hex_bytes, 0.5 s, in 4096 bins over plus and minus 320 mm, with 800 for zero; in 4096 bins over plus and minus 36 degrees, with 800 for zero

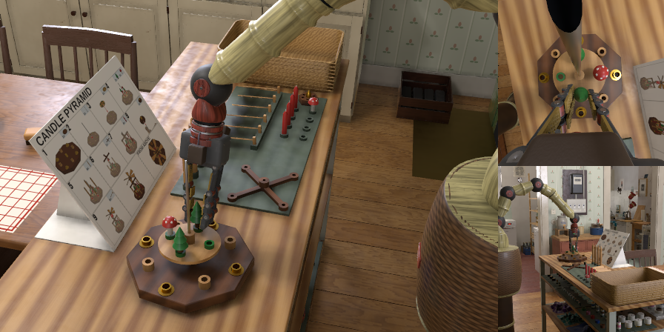R -92 801 976, -10 96 -25, -93 0 38, 28. Base. Camera 907, 1 57 82, 100 -2 0

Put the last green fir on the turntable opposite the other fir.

8157FD7C1800800800FF8800800800
